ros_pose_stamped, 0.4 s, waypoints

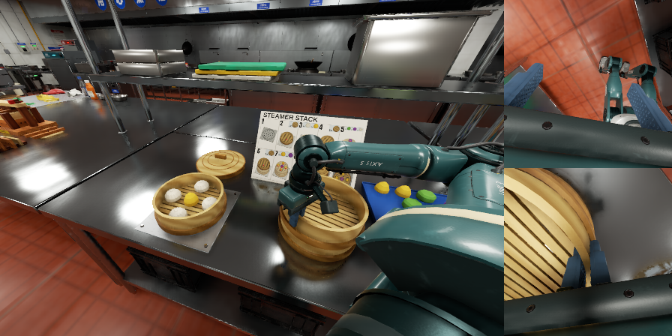R 305 -312 902, 0 0 -100, -4 100 0, 8. L 372 403 1208, 0 0 -100, 0 -100 0, 110. Base. Head -32 34. Camera 104 -47 1284, 70 -44 -56, -53 -85 0
right_pose: {position: {x: 0.3053, y: -0.3122, z: 0.9023}, orientation: {x: 0.020, y: -1.000, z: -0.001, w: 0.001}}
right_gripper: {position: 0.0077}
left_pose: {position: {x: 0.3718, y: 0.4025, z: 1.2082}, orientation: {x: -1.000, y: 0.000, z: 0.000, w: 0.000}}
left_gripper: {position: 0.1100}
base: {forward: 0.0000, left: 0.0000, turn_left: 0.000}
head: {pan: -0.558, tilt: 0.594}

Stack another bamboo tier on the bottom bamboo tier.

right_pose: {position: {x: 0.3069, y: -0.3097, z: 0.9178}, orientation: {x: 0.020, y: -1.000, z: -0.001, w: 0.001}}
right_gripper: {position: 0.0000}
left_pose: {position: {x: 0.3719, y: 0.4026, z: 1.2081}, orientation: {x: -1.000, y: 0.000, z: 0.000, w: 0.000}}
base: {forward: -0.0001, left: 0.0000, turn_left: 0.000}
